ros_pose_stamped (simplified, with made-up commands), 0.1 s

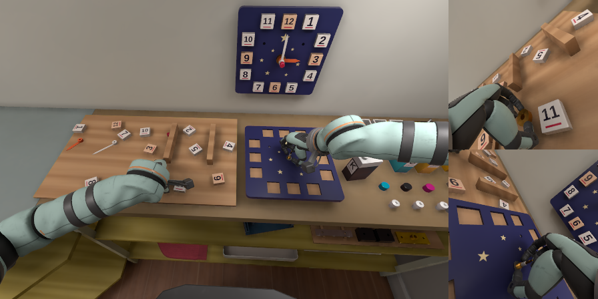R 511 -161 48, 0 -1 -100, 86 50 0, 10, tips 15 22 91, 15 52 92, 5 37 55. L 438 187 7, 0 0 -100, -94 -34 0, 12, tips 14 -22 90, 14 -55 91, 5 -37 62. Base. Head 3 44. Camera 150 4 542, 61 4 -79, 5 -100 -1
right_pose: {position: {x: 0.5109, y: -0.1611, z: 0.0477}, orientation: {x: 0.498, y: 0.867, z: -0.001, w: 0.003}}
right_gripper: {position: 0.0103}
right_thumb: {thumb_x: 0.0148, thumb_y: 0.0218, thumb_z: 0.0909}
right_index: {index_x: 0.0154, index_y: 0.0524, index_z: 0.0923}
right_middle: {middle_x: 0.0052, middle_y: 0.0371, middle_z: 0.0550}
left_pose: {position: {x: 0.4381, y: 0.1867, z: 0.0072}, orientation: {x: 0.819, y: -0.574, z: 0.002, w: 0.001}}
left_gripper: {position: 0.0120}
left_thumb: {thumb_x: 0.0138, thumb_y: -0.0216, thumb_z: 0.0904}
left_index: {index_x: 0.0144, index_y: -0.0554, index_z: 0.0915}
left_middle: {middle_x: 0.0052, middle_y: -0.0369, middle_z: 0.0624}
base: {forward: 0.0000, left: 0.0000, turn_left: 0.000}
head: {pan: 0.049, tilt: 0.766}

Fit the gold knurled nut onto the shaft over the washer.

right_pose: {position: {x: 0.5109, y: -0.1611, z: 0.0479}, orientation: {x: 0.498, y: 0.867, z: -0.001, w: 0.003}}
right_gripper: {position: 0.0127}
right_thumb: {thumb_x: 0.0146, thumb_y: 0.0212, thumb_z: 0.0906}
right_index: {index_x: 0.0148, index_y: 0.0566, index_z: 0.0919}
right_middle: {middle_x: 0.0052, middle_y: 0.0372, middle_z: 0.0600}
left_pose: {position: {x: 0.4380, y: 0.1866, z: 0.0071}, orientation: {x: 0.819, y: -0.574, z: 0.002, w: 0.002}}
left_gripper: {position: 0.0116}
left_thumb: {thumb_x: 0.0144, thumb_y: -0.0228, thumb_z: 0.0903}
left_index: {index_x: 0.0144, index_y: -0.0539, index_z: 0.0910}
left_middle: {middle_x: 0.0052, middle_y: -0.0370, middle_z: 0.0614}
base: {forward: 0.0002, left: 0.0001, turn_left: 0.000}
head: {pan: 0.050, tilt: 0.765}
